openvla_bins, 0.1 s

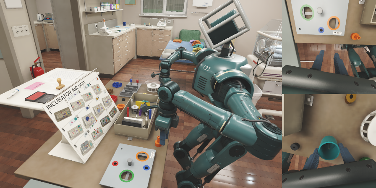R 164 -13 1315, -2 89 45, -28 -44 85, 55. L 91 177 711, -2 89 46, 42 -41 81, 30. Base. Camera 630, 2 -89 -45

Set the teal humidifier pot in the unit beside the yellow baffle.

126 122 123 129 127 126 113 128 128 128 128 128 128 69 128 128 128
